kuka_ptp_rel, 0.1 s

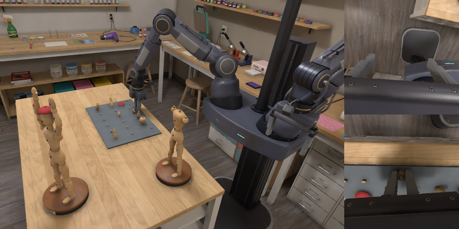R joints 28 47 -34 94 23 30 -68, 339 -533 23, 0 0 -100, -1 100 0, 15. L joints 1 -14 0 137 -23 59 13, 240 254 266, 0 0 -100, 0 -100 0, 110. Torso joints 591. Base. Camera 923 499 707, -54 -66 -52, -80 60 7

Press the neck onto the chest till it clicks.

R: PTP_REL {A1 -1.14, A2 -0.33, A3 -1.45, A4 0.22, A5 1.16, A6 0.76, A7 -0.85}
R: GRIP(0.0)
L: PTP_REL {A1 0.08, A2 0.26, A3 -0.09, A4 0.20, A5 -0.15, A6 -0.47, A7 0.08}
SET_torso({t1 1.8})
